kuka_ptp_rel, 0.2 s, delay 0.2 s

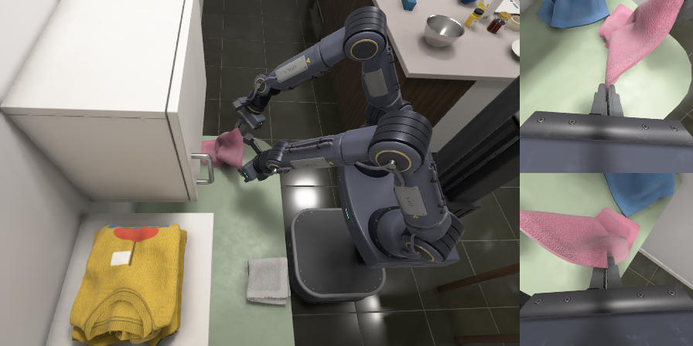R joints -29 42 -49 104 -127 -26 86, 548 -237 918, 42 12 -90, 61 -77 18, 3. L joints -41 50 -17 99 4 11 -25, 526 -76 916, 41 -33 -85, -73 -68 -10, 3. Torso joints 524. Base. Camera 564 425 1735, -10 -51 -85, -100 4 9

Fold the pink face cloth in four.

R: PTP_REL {A1 -5.41, A2 1.15, A3 -5.00, A4 -1.71, A5 -6.46, A6 -5.79, A7 2.23}
R: GRIP(0.0)
L: PTP_REL {A1 1.40, A2 -2.96, A3 1.40, A4 -1.12, A5 -2.05, A6 7.21, A7 -3.90}
L: GRIP(0.0)
